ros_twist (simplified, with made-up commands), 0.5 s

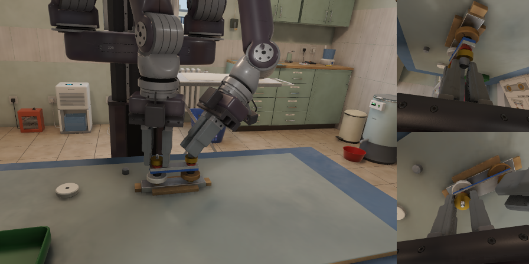R 473 -11 77, -1 -1 -100, 26 96 -1, 24. L 472 56 96, 14 -64 -75, 98 20 1, 14. Base. Camera 952 -72 308, -90 26 -34, 26 96 6

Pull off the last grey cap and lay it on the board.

right_twist: {linear: {x: 0.000, y: 0.000, z: 0.000}, angular: {x: 0.00, y: 0.00, z: 0.00}}
right_gripper: {position: 0.000}
left_twist: {linear: {x: 0.000, y: 0.002, z: 0.024}, angular: {x: 0.00, y: 0.00, z: 0.00}}
left_gripper: {position: 0.000}
cmd_vel: {linear: {x: 0.000, y: 0.000}, angular: {z: 0.000}}
